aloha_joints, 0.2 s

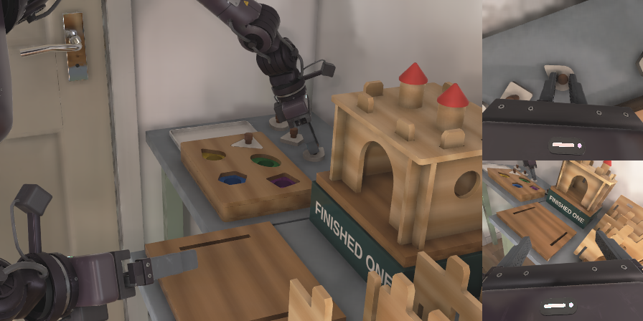R joints 11 86 -47 137 -1 8 -150, 391 -86 188, 44 85 -30, 86 -29 43, 110. L joints -57 110 8 71 -19 18 -67, 490 639 29, 39 6 -92, 16 -99 0, 21. Torso joints 721. Base. Camera 631 -692 629, -20 88 -43, 97 22 1
[-0.995, 1.927, 0.133, 1.241, -0.328, 0.309, -1.178, 0.19, 0.193, 1.506, -0.829, 2.386, -0.013, 0.147, -2.617, 1.00, 0.721, 0.000, 0.000, 0.000]

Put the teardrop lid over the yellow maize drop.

[-0.988, 1.925, 0.130, 1.244, -0.331, 0.309, -1.180, 0.14, 0.193, 1.506, -0.829, 2.386, -0.013, 0.147, -2.617, 1.00, 0.721, 0.000, 0.000, 0.000]
